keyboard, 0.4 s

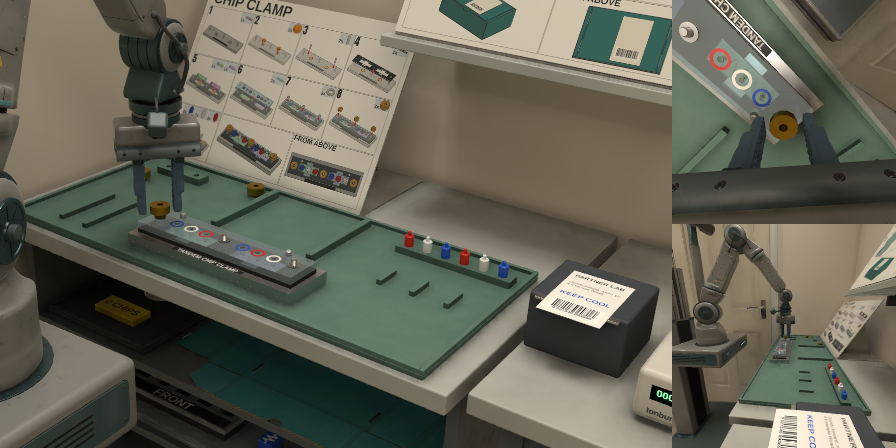R -221 556 1263, 0 100 0, -96 0 -28, 37. Camera 620, 2 42 91, 100 -4 0

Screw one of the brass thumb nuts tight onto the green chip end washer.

> r1 q49
